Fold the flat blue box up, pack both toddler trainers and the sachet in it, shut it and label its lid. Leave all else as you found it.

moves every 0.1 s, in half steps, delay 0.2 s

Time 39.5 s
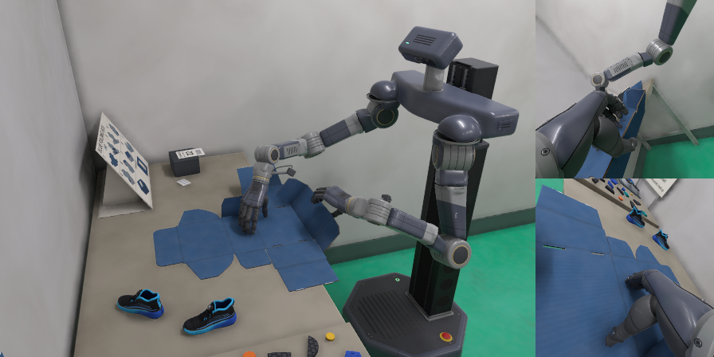C527 R489706565499600496460496408096t515488623i521606624m504606625r487607621l472604602e542672653 L545689561460578548547563438046t515484624i521422625m504422625r488422622l473420609e639709524

hold
Rt502501500
hold
Rt502502501
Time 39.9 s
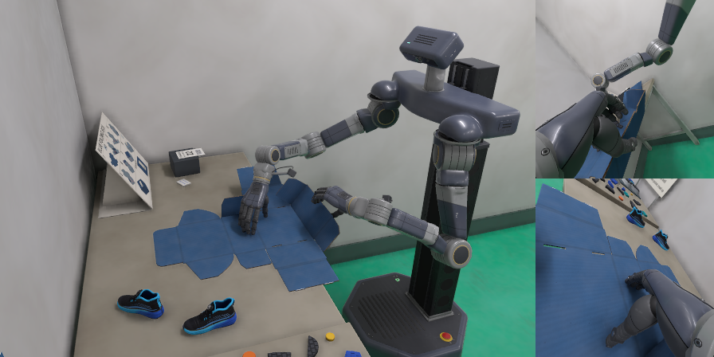C527 R489706565498600496460496408096t514487623i521606624m504606625r487607621l472604602e542672653 L546689561459577548546563438046t515484624i521422625m504422625r488422622l473420609e639709524

L497500500
hold
L497500500
Rt502503501
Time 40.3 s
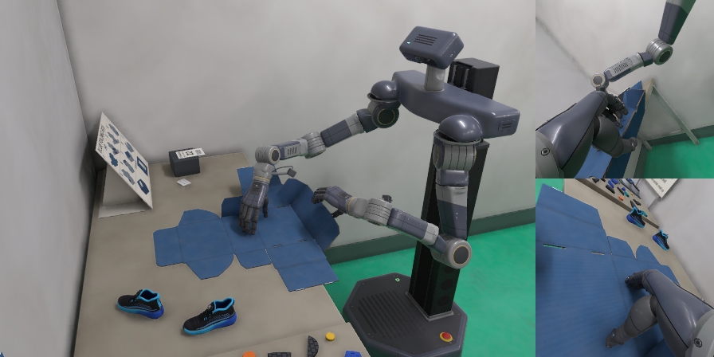C527 R489706565498600497460496408096t515487623i521606624m504606625r487607621l472604602e542672653 L545690561459578548547563438046t515484624i521422625m504422625r488422622l473420609e639709524

hold
L498498499500500497500
L481486485491506488500e460470431
L462472468484512482500e423442387
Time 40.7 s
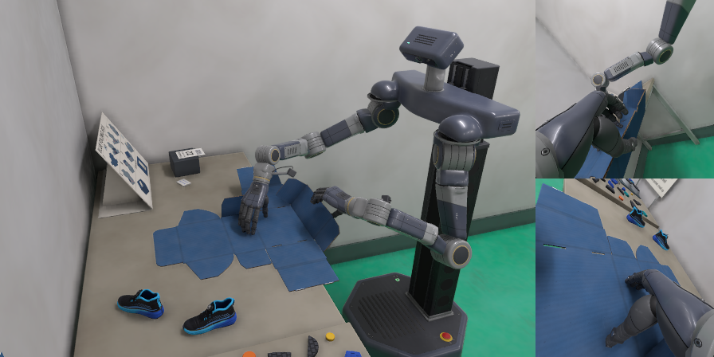C527 R489706565498600497460496408096t515487623i521606624m504607625r487607621l472604602e542672653 L545690561459578548547563438046t515484624i521422625m504422625r488422622l473420609e639709524

L457470454482510484500e425434401
L466480449485502486500
Rm500500501 L482506448486488489500
Rt502504501 L496532449487478490500
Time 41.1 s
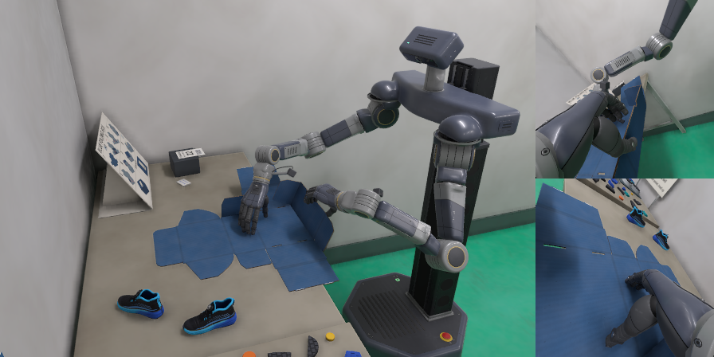C527 R489706565498600497460496408096t515487623i521606624m504606625r487607621l472604602e542672653 L539686554471586542548551429046t515484624i521422625m504422625r488422622l473420609e626698506

L502544451489474491500t499501500
L501542453489476491500
L485530461489488491500t498501500
Rt502504501 L466516471489500491500t498501500
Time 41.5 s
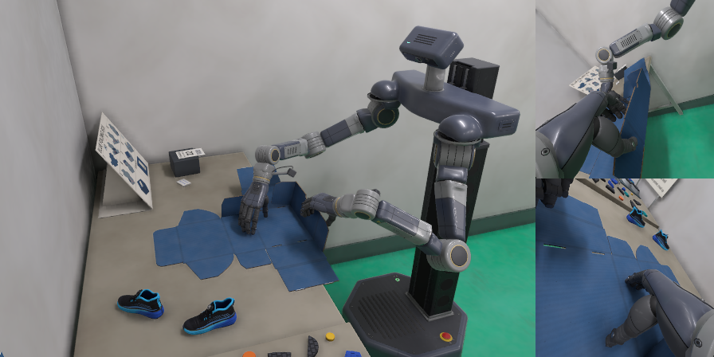C527 R489706565498600497460496408096t515487623i521606624m504607625r487607621l472604602e542672653 L537691543473591530562540432046t516483624i521422625m504422625r488422622l473420609e628697503

Rt503505501 L451500492489514491500
Rm499499500 L442488513491524493500
Rt503506501 L446482537492526494500t497501500e418444475
Rt502505501 L460482555494526495500t497498500e425450489
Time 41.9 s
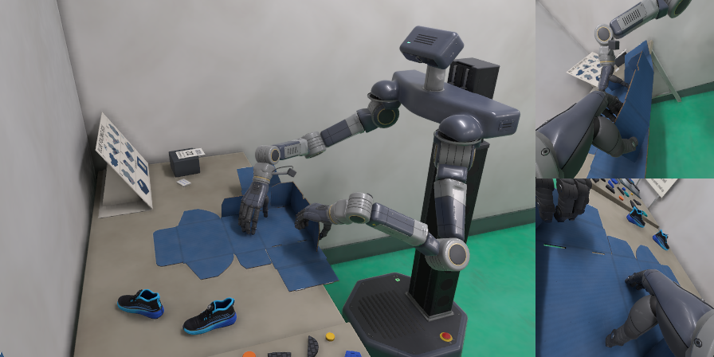C527 R489706565498600497460496408096t515487622i521606624m504607625r487607621l472604602e542672653 L531695536479595522565530430047t516485624i521422625m504422625r488422622l473420609e622692499

Rt502504501m500498501 L478486564492524497500t497496500
Rm500497501 L494492569491524495500
L510502569491524495500t498493500
Rm500497501 L521510564492522497500t499493499
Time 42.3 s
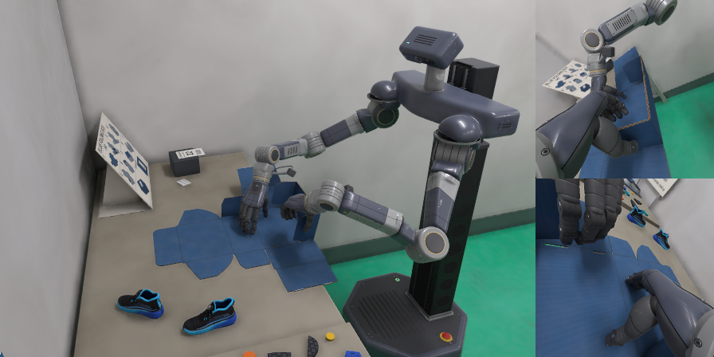C527 R489706565499600497460497408096t515488622i521606624m504608625r487607621l472604602e542672653 L522692546488597520551523417052t515489625i521422625m504422625r488422622l473420609e606681496

L530518559492520497500t501492499
Rm500497501 L536522551492520497500
L525516530496512499500t502495500
L507506511498504499500t502496500
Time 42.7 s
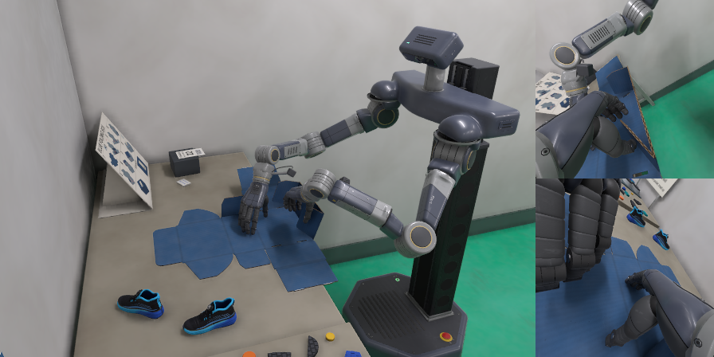C527 R489706565498600497460497408096t515487622i521606624m504607625r487607621l472604602e542672653 L526694560494599515536516408048t512485624i521422625m504422625r488422622l473420609e599680499

Rm500496501 L500502500t502498500
Lt502499500
Lt502500500
Rt501504501 Lt502501500
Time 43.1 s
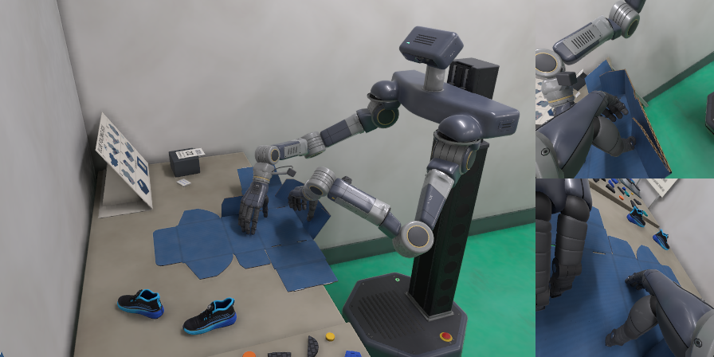C527 R489706565498600497460497408096t515488623i521606624m504607625r487607621l472604602e542672653 L529696564496599513531513406044t514481624i521422625m504422625r488422622l473420609e599680500

Rm501495501 Lt502501500
Lt502502500
hold
Lt502503501
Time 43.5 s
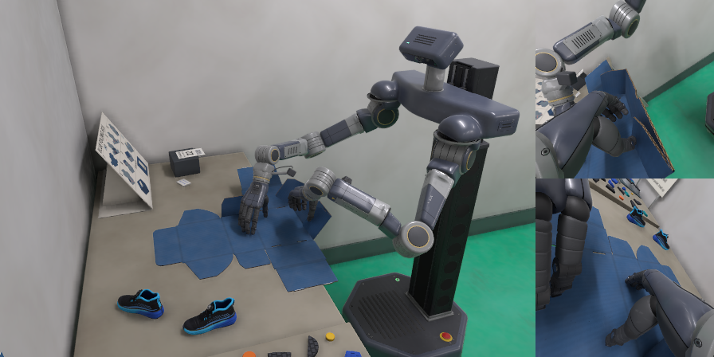C527 R489706565498600497460497408096t515488623i521606624m504607625r487607621l472604602e542672653 L529696564496599513531514406044t515481624i521422625m504422625r488422622l473420609e599680500

L502498501
Rm500494501 L501470496504496505500e501488488
L501430488508492509500t501502500
L503410480510490510500t501501500
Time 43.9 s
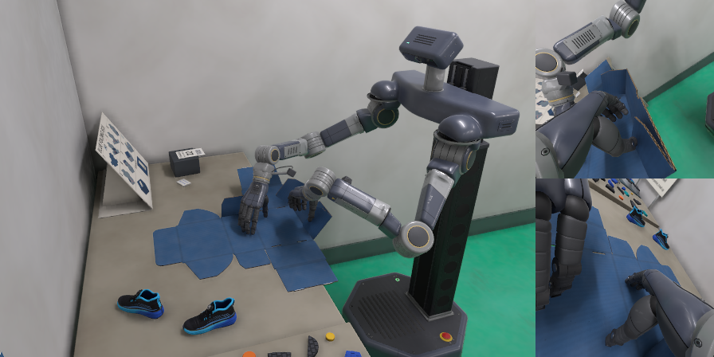C527 R489706565498600497460497408096t515488623i521606624m504607625r487607621l472604602e542672653 L529696564496599513531514406046t516484625i521422625m504422625r488422622l473420609e599680500

L505408471510490513500
Rm501494501 L511436450510488513500t500499500
L517472422511488511500t499499500e556518477
R508498503500502500500 L522496406511490511500e569528483
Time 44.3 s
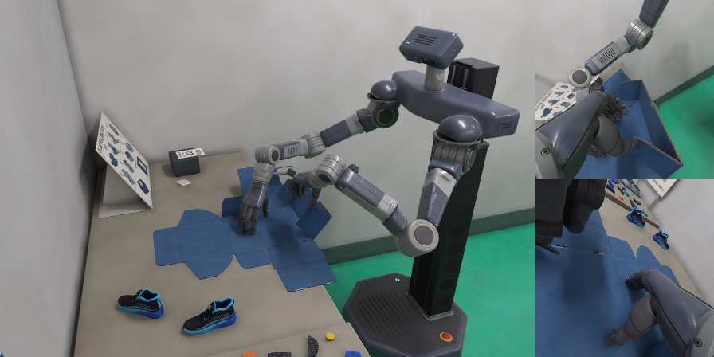C527 R489706565498600497460496408096t515487622i521606624m504607625r487607621l472604602e542672653 L530678560487597519536523410048t516486625i521422625m504422625r488422622l473420609e600676496

R512472504500504500500 L523502402511490511500e566530490
R529466502498510499500 L519506404510490513500e558528497
R552478502501518498500t500498500m500503500 L511508405510490513500
R564494502504524498500t499497500m499505499 L483514418510488513500
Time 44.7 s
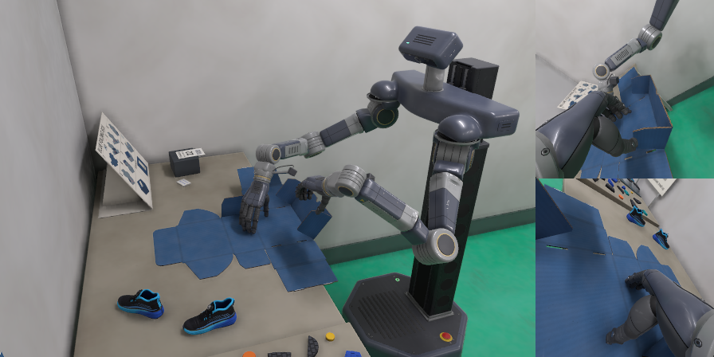C527 R489705566499600498459497409096t515490623i521606624m504603626r487607621l472604602e542671654 L533675543477594525541533415048t516485625i521422625m504422625r488422622l473420609e614682492

R567500502504524498500 L449520435510488513500
R559510503504522498500e509514507 L427526451510488510500
R549522502502520497500m500501500 L417526463510490510500
R533530503502512497500 L412526470509490512500
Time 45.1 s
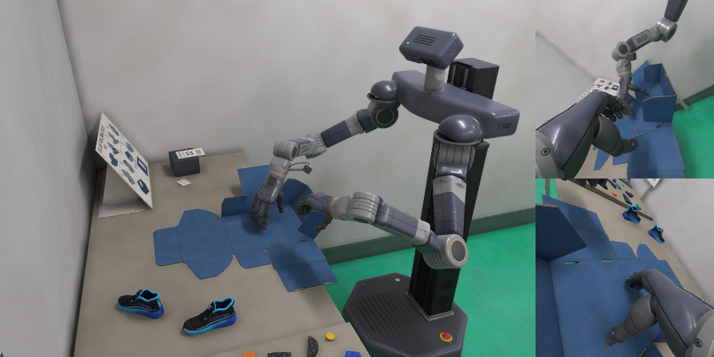C527 R502702566499600499445499417096t515488623i521606624m504606625r487607621l472604602e544675657 L529678522464588531544546423047t515485625i521422625m504422625r488422622l473420609e619686494

R516534505t500499500 L412526470507488513500e455486508
R506526505 L414526471507488513500e453482509
R505524504 L414530471509488512500e446480514
Rm501497502 L418546482510488513500
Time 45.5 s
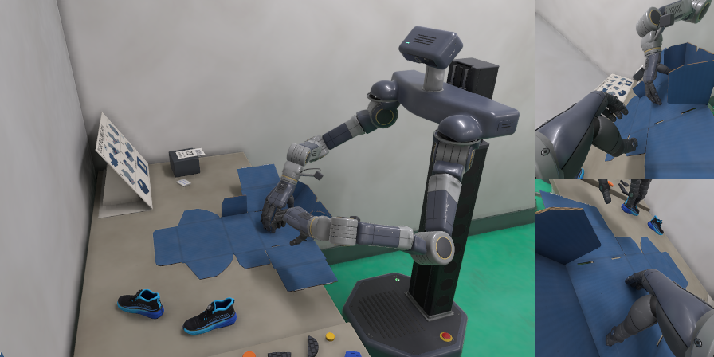C527 R509706566500600500437500422096t515488623i521606624m503608624r487607621l472604602e546678658 L509683514454582535546555430047t515485625i521422625m504422625r488422622l473420609e610684496

L430566496510488513500
Rm501497502 L456554504507492508500
Rm501497503 L485522503
Rm501496503
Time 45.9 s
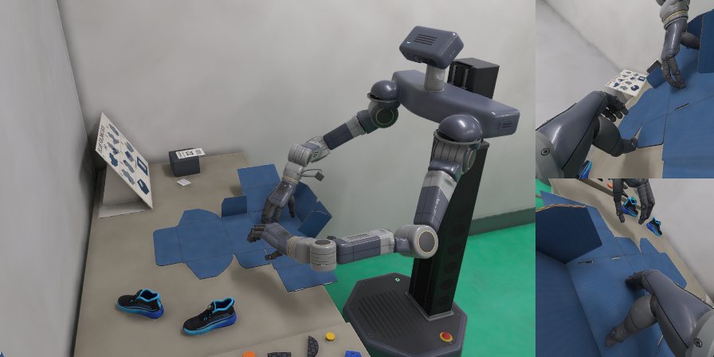C527 R510706566498600499437498423096t515487623i521606624m503608624r487607621l472604602e547679659 L494691510445575537546564438047t515485625i521422625m504422625r488422622l473420609e600682501

Rt500501500m502496503
hold
hold
Rm502495503
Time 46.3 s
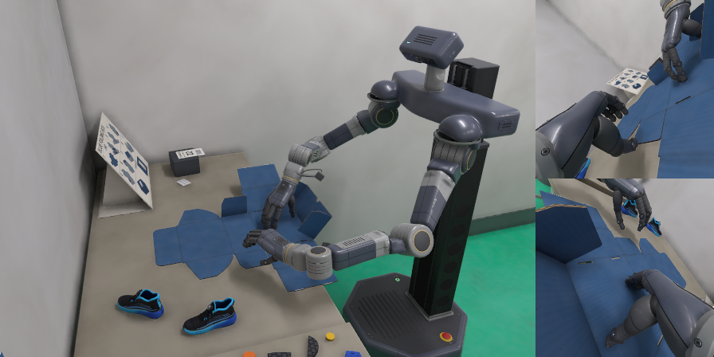C527 R509706566498600498437497423096t515487623i521606624m503608625r487607621l472604602e547679659 L490696510443573537546566440047t515485625i521422625m504422625r488422622l473420609e598682502

Rt500502501
hold
hold
R506522502504500505500m501495502
R508520503500500520500
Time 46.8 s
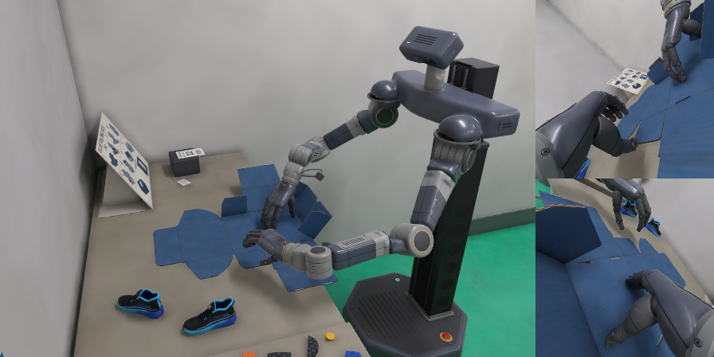C527 R509706566498600498437497423096t515487623i521606624m504607626r487607621l472604602e547679659 L490696510443573537546566440047t515485625i521422625m504422625r488422622l473420609e598682502

R509518505498498526500t500503501m501495501
R508518506495498526500t501504501 L499498504
R505518504496498518500m501496500 L491500511
R502520504t501505501 L484502521499500502500
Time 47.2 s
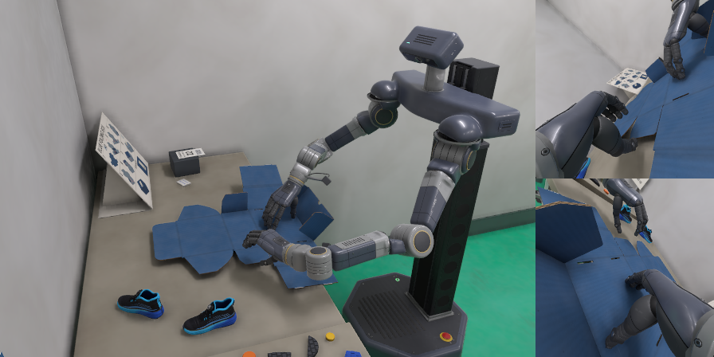C527 R510706566481598495438484423096t515486622i521606624m504606626r487607621l472604602e550683662 L490696510443573537546566440047t515485625i521422625m504422625r488422622l473420609e598682502

Rt501505502 L479504524
R499520502501498498500t501506502 L480502525
R496522502503498490500e494494501 L488494519497498500500
R496522502505498481500m501496500e487486497 L495488516493500499500t500494499
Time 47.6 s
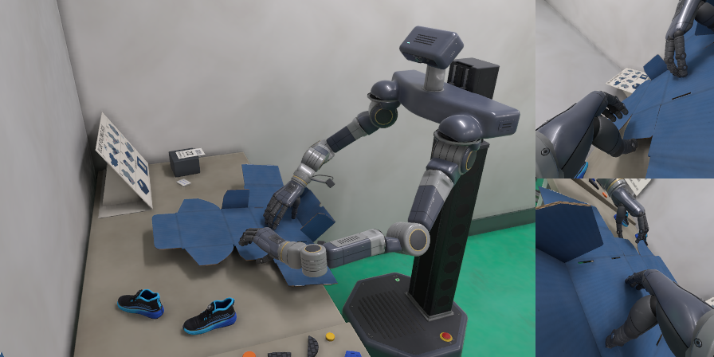C527 R510706566476597494439481424096t515486622i521606624m504607626r487607621l472604602e552685663 L486697514442573536546566440050t515488625i521422625m504422625r488422622l473420609e596682504

R495524504506498476500t502507502 L496492518491500498500t501492499
R496526502507498475500 L494494521493500499500t502491499
R498530503510498475500t503508502m502496501 L492496524493500499500t503490499
R499534504511500476500 L488494529493500499500t504490500
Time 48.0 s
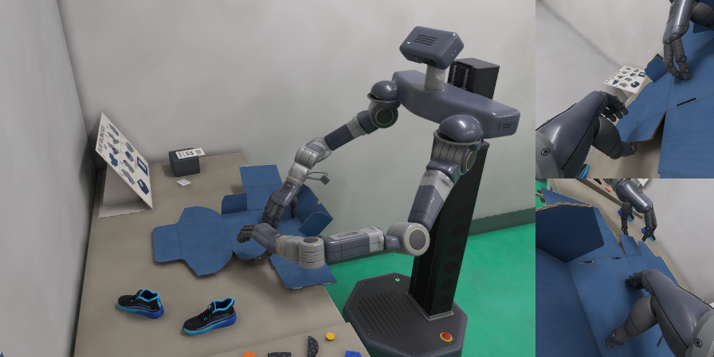C527 R510706566490599498437492423096t514486622i521606624m504607625r487607621l472604602e548681661 L485696516442575532547562437052t512489624i521422625m504422625r488422622l473420609e596682504

R502538504511500483500t503508502 L486482545490500497500t505489500e494492498
R504544505511498486500m502495504 L482474559486500495500t506490500
R505544506513498487500t501502500 L478472561488498493500t504494500
Rt500501500m501495505 L478482564489498491500
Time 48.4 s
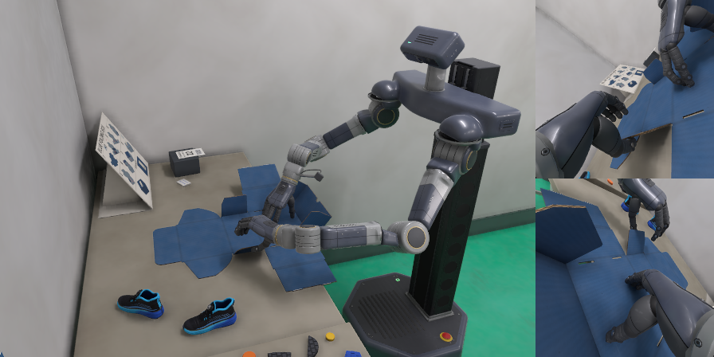C527 R509706566499600501436500423096t517492624i521606624m504607622r487607621l472604602e546678658 L483692523444579525548556432045t514482624i521422625m504422625r488422622l473420609e595681504

Rt499500499m501494505 L478494564489500491500t502499500
Rm501494506 L478506561492500491500t501500500
Rm500494506 L479520560495500494500t501500500e479490514
Rt499502501 L483534555494500495500t501500500
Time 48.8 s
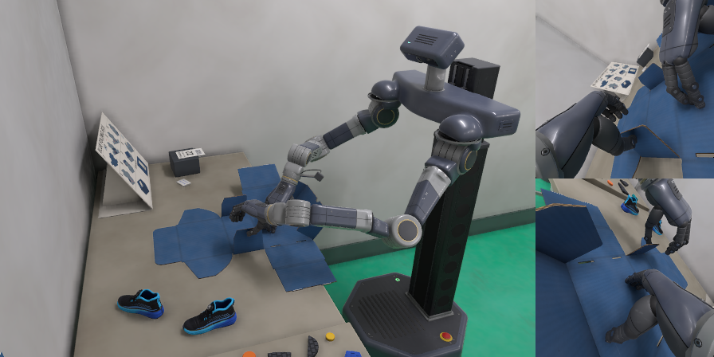C527 R509706566499600500437500423096t517491623i521606624m505607623r487607621l472604602e546678658 L479689536449584518552547428043t517480624i521422625m504422625r488422622l473420609e591677505

Rt499499501m500494505 L484546543494500495500t500501500
Rt499497501 L487552533495500494500
Rm501494505 L491536518496500495500
Rt499496499 L496514505498500499500t500501500
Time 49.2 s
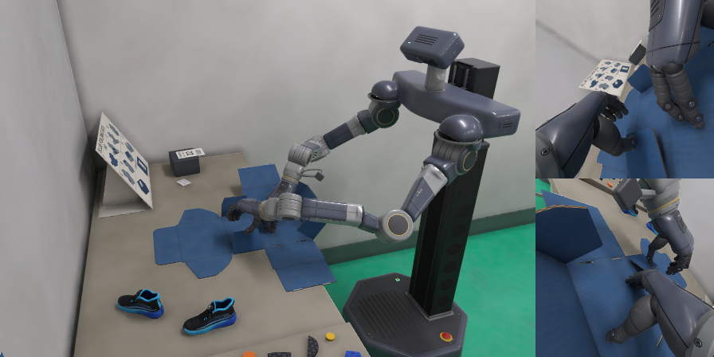C527 R509706566498600500437499423096t516492623i521606624m504607625r487607621l472604602e546679658 L476696546452587514553541426044t517481624i521422625m504422625r488422622l473420609e586676509

Rt499495498 Lt499501500
Lt499502500
Rt500499499
Rt500501500m500495503
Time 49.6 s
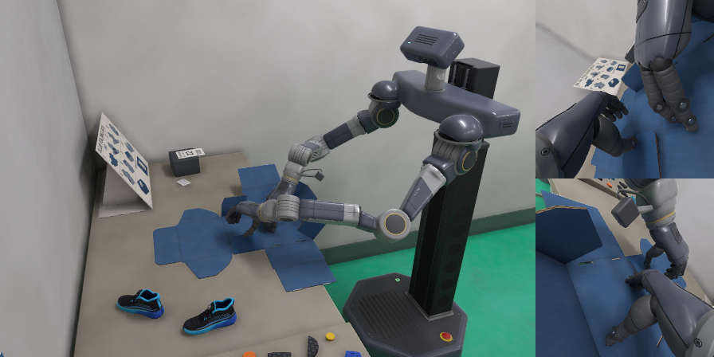C527 R509706566498600499437498423096t515487623i521606624m504606626r487607621l472604602e546679658 L475700549453588512554539425045t516482624i521422625m504422625r488422622l473420609e585677511

L496504495t499502500
Rt500501501 L495504494t499502501
Lt499502501
L497504498
hold
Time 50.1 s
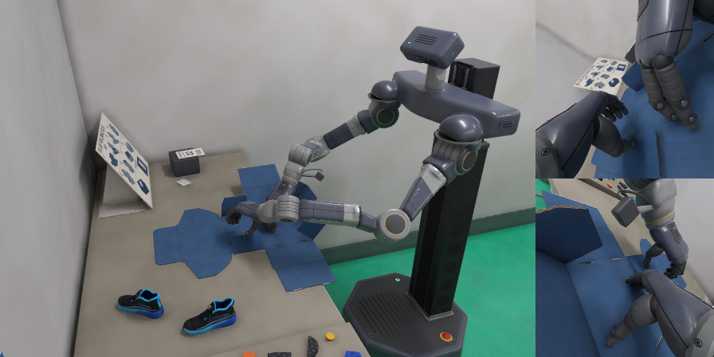C527 R509706566498600499437498423096t515488623i521606624m504606626r487607621l472604602e546679658 L475700549453588512554539426046t515484624i521422625m504422625r488422622l473420609e585676511

Lt500501500
Rm501495503 L498502496498502499500t500495499i500505500m500505500r500505500l500506500
L500492490492510497500t500494499
L501480483485516496500i500505500r500505500
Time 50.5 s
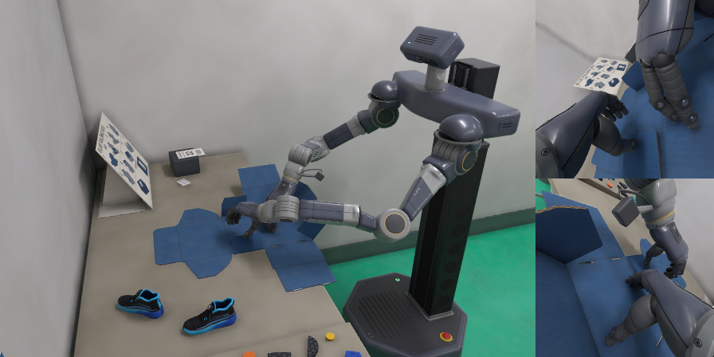C527 R509706566498600499437498423096t515488623i521606624m504606626r487607621l472604602e546679658 L475700549453588512554539425047t515484625i521422625m504422625r488422622l473420609e585676511

Rm501495503 L503476480484520495500t500496500i500505500m500505500r500505500l500505500
L506480479484522495500t500497500i500505500r500505500l500505500
L508484476484520495500t500497500i500505500m500505500r500505500l500505500
L511488476482520494500t500496500i500505500m500505500r500505500l500505500
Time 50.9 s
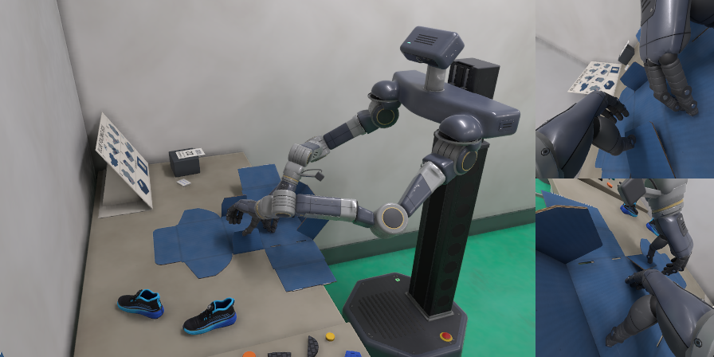C527 R509706566498600499437498423096t515488623i521606624m504606625r487607621l472604602e546679658 L476696545457590509546530417035t515478624i521428625m504428625r488428622l473426609e582670510

L514494475482520494500i500505500m500505500r500505500l500505500
L517498475484520495500t501496500i500505500m500505500r500505500l500505500
L520500475484520495500t501496500i500505500m500505500r500505500l500505500
L521500476482520494500t500496500i500505500m500505500r500505500l500505500
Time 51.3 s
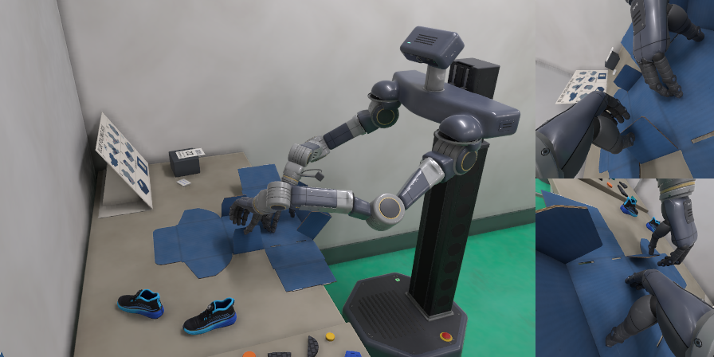C527 R509706566498600500437498423096t515488623i521606624m504606625r487607621l472604602e546679658 L479693540461592503533517407025t514474624i521434625m504434625r488434622l472433609e579663509

Rm500496503 L521502476482520494500t500496500i500505500m500505500r500505500l500505500
L521504476484520495500t500496500i500506500m500505500r500505500l500505500
L521504476484520495500t500496500i500506500m500505500r500505500l500505500
L518502476484520495500t500496500i500506500m500505500r500505500l500505500
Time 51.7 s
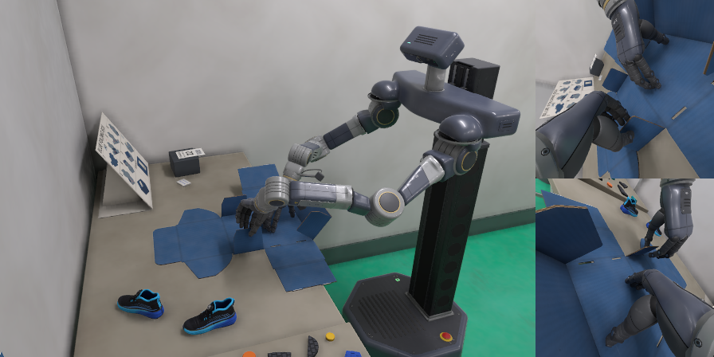C527 R509706566498600500437498423096t515487623i521606624m504606625r487607621l472604602e546679658 L484693535465593496519503402015t515470624i521440626m504440625r488440622l472439609e578659508

L509502485t500496500i500506500m500505500r500506500l500505500
L502502491497502498500t500495500m500505500
Lt500497500i500502499
L500502497t501493498i500506498m500501499r500505500l500505500
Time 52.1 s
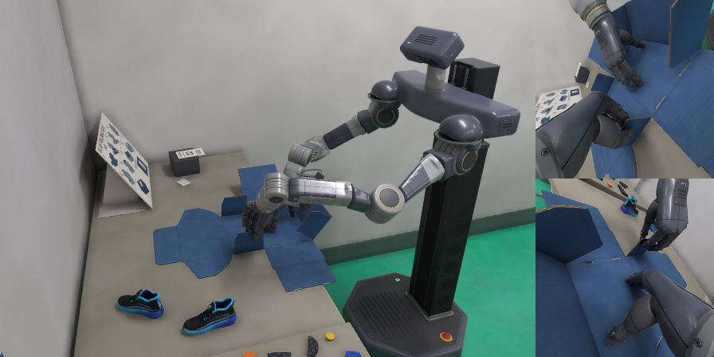C527 R509706566498600500437498423096t515488623i521606624m504607625r487607621l472604602e546679658 L488693531466594491506492400004t515466624i521447626m504446625r488447622l472445609e577656508

L512498501499500494500t501485494i499509496m500501498e505494491
L524496506497498490500t502479491i499511495m500502497
Rt501501500 L528496509499498489500l501501500
L531498509499500489500t502479492i499512495m500503499
